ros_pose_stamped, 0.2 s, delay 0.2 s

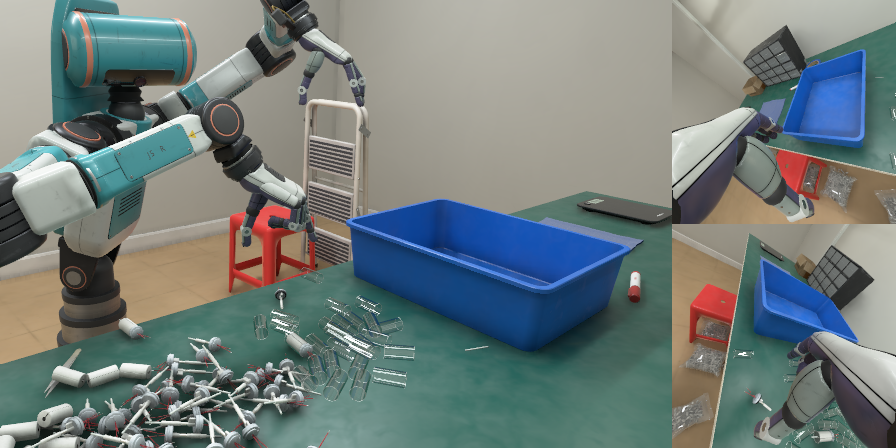R 471 -257 113, -2 8 -100, 97 25 0, 63, tips 15 -9 122, 16 103 119, 6 36 87, -8 31 78, -18 32 70. L 535 -3 322, 0 0 -100, -100 0 0, 93, tips 15 10 122, 21 -103 119, 4 -105 123, -13 -106 119, -28 -102 98. Camera 603 -1140 413, -4 95 -29, 100 6 3
right_pose: {position: {x: 0.4713, y: -0.2574, z: 0.1125}, orientation: {x: -0.614, y: -0.789, z: -0.025, w: 0.034}}
right_gripper: {position: 0.0632}
right_thumb: {thumb_x: 0.0153, thumb_y: -0.0085, thumb_z: 0.1224}
right_index: {index_x: 0.0155, index_y: 0.1029, index_z: 0.1187}
right_middle: {middle_x: 0.0063, middle_y: 0.0364, middle_z: 0.0870}
right_ring: {ring_x: -0.0084, ring_y: 0.0310, ring_z: 0.0784}
right_little: {little_x: -0.0179, little_y: 0.0322, little_z: 0.0701}
left_pose: {position: {x: 0.5346, y: -0.0032, z: 0.3220}, orientation: {x: 0.707, y: -0.707, z: 0.000, w: 0.000}}
left_gripper: {position: 0.0931}
left_thumb: {thumb_x: 0.0150, thumb_y: 0.0097, thumb_z: 0.1220}
left_index: {index_x: 0.0212, index_y: -0.1034, index_z: 0.1190}
left_middle: {middle_x: 0.0040, middle_y: -0.1050, middle_z: 0.1229}
left_ring: {ring_x: -0.0125, ring_y: -0.1056, ring_z: 0.1194}
left_little: {little_x: -0.0284, little_y: -0.1015, little_z: 0.0984}

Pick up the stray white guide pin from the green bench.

right_pose: {position: {x: 0.4857, y: -0.2641, z: 0.1132}, orientation: {x: -0.640, y: -0.767, z: -0.026, w: 0.033}}
right_gripper: {position: 0.0537}
right_thumb: {thumb_x: 0.0151, thumb_y: -0.0010, thumb_z: 0.1220}
right_index: {index_x: 0.0156, index_y: 0.0954, index_z: 0.1212}
right_middle: {middle_x: 0.0063, middle_y: 0.0362, middle_z: 0.0873}
right_ring: {ring_x: -0.0084, ring_y: 0.0308, ring_z: 0.0777}
right_little: {little_x: -0.0174, little_y: 0.0324, little_z: 0.0710}
